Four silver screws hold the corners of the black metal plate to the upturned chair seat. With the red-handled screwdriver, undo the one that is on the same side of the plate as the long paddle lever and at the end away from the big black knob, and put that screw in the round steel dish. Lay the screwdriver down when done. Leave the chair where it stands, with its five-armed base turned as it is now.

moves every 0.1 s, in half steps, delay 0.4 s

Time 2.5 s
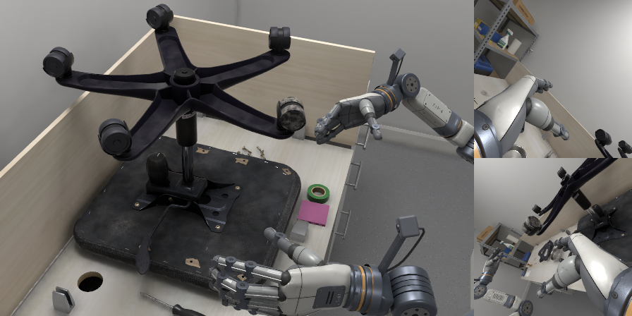C539 R564667477478509403403512523096t515488623i521606624m504606625r487607622l472604602e654700512 L510639371421507561560528575096t515512623i521394624m504394625r487393622l472396602e574711364

hold
R500502500
R500506500 L500498500
R500510500e500512500 Le488500497
R500516500e500518502 Le480502497
R500520500e500522502 Le474502496
R500524500e500526502 Le474500496
R500530500e500530500 Le472500495
R500534500e500534500 Le470500495
R500536500e500538500 Le468500494
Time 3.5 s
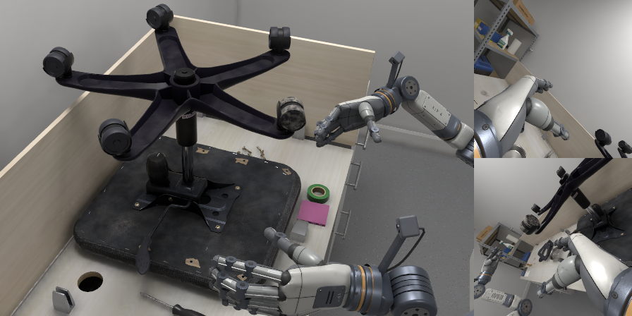C539 R564670477478509403403512523096t515488623i521606624m504606625r487607622l472604602e654703512 L510639371421507561560528575096t515512623i521394624m504394625r487393622l472396602e570711363

R500540500e500540500 L500498500e468498494
R500542500e500542500 Le470498495
R500542500e500542500 Le472498495
R500544500e500542500 Le474498496
R500544500e500542500 Le476498496
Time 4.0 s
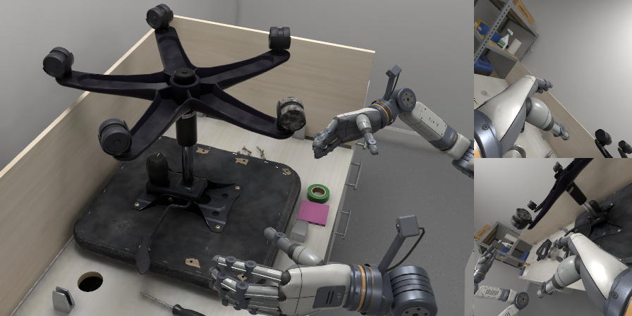C539 R564678477478509403403512523096t515488623i521606624m504606625r487607622l472604602e654710512 L510639371421507561560528575096t515512623i521394624m504394625r487393622l472396602e564711362

R500542500e500542500 Le480498497
R500542502e500542500 L500500500e482498498
R500540502e500540502 Le484498498
R500536500e499538504 Le486498499
R500530498e498534501 Le488500499
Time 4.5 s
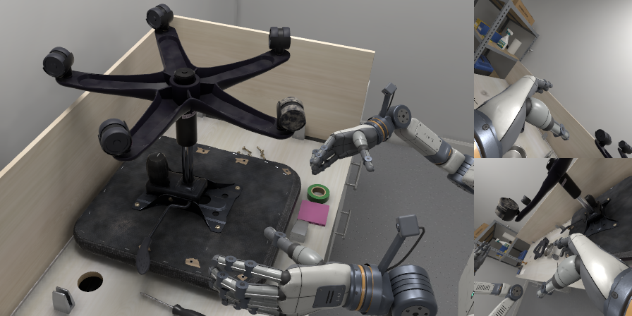C539 R564691477478509403403512523096t515488623i521606624m504606625r487607622l472604602e654724511 L510638371421507561560528575096t515512623i521394624m504394625r487393622l472396602e556711361

R500528498e500528500 Le492500500
R500524500e500522500 L500502500e494500501
R500520502e500518500 Le496502501
R500514502e500514500
R500508500e500508500
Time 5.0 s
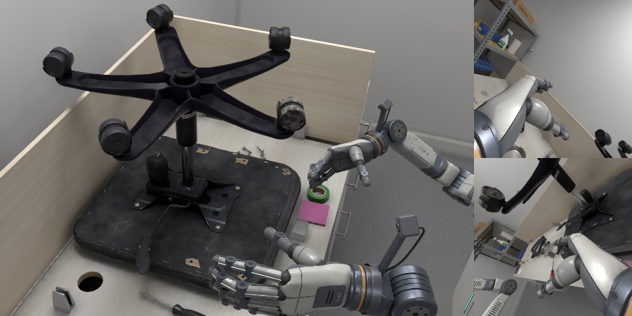C539 R564700477478509403403513523096t515488623i521606624m504606625r487607622l472604602e654733512 L510638371421507561560528575096t515512623i521394624m504394625r487393622l472396602e552710361

hold
hold
hold
R500498498498500500500
R498492493490500500500
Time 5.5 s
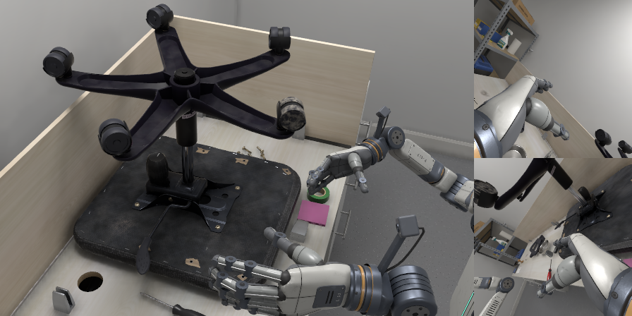C539 R564704477478509403403512523096t515488623i521606624m504606625r487607622l472604602e654737512 L510639371421507561560528575096t515512623i521394624m504394625r487393622l472396602e551710361

R493484486476498498500
R491472479460496496500e492512492
R488460474444494493500e490514491
R483452475431492489500e485518486
R480446479417488484500e478524480
R477444486405482477500e475526477
